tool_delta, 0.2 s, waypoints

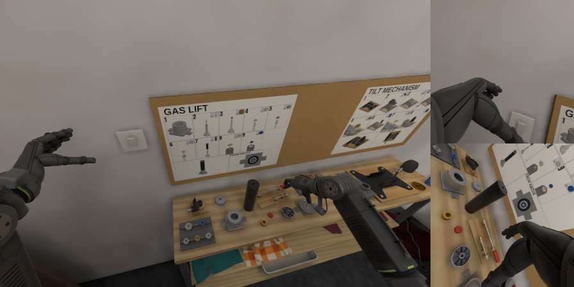R 329 562 401, 23 95 21, -67 0 74, 81, tips 13 -11 103, 20 89 104, 5 90 105, -9 33 57, -18 33 52. L -323 242 304, 44 36 82, 72 41 -56, 81, tips 13 10 103, 18 -89 104, 3 -89 105, -11 -90 102, -24 -88 86. Base. Camera 717, 0 61 79, 100 0 0

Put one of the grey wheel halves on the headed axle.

R501500504t500504501i500493501m500496500r500500499l500500499 L500500500 B500500500
